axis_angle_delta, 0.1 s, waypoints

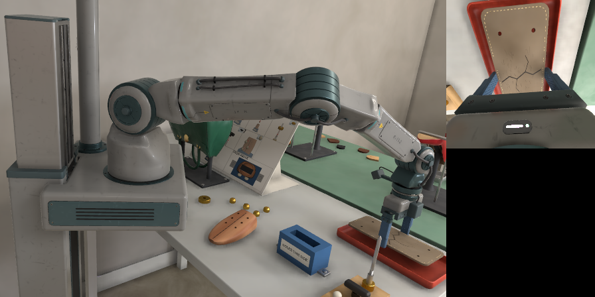R 723 -61 43, 1 0 -100, 87 49 0, 99. Base. Camera 104 -886 555, 16 93 -32, 99 -14 9

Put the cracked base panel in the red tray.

position: 0.2 -0.7 -0.7; rotation: 0.93 0.37 0.06 0.2; gripper: 8.9
base: 0.0 0.0 0.0
